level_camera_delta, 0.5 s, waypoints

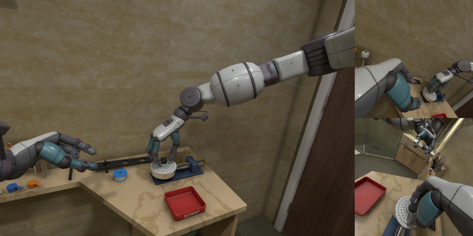R -26 388 621, 1 100 0, -91 1 -41, 33, tips 21 31 153, 33 84 155, 9 84 155. L -220 282 431, 78 49 38, 41 4 -91, 29, tips 21 -24 153, 22 -92 154, 8 -54 93. Base. Camera 476, 2 33 94, 100 -6 0

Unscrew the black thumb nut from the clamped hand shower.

R501499497501569501501t500499500i500501500 L499500500500500500501t500501500i500501500m500500500 B500500500
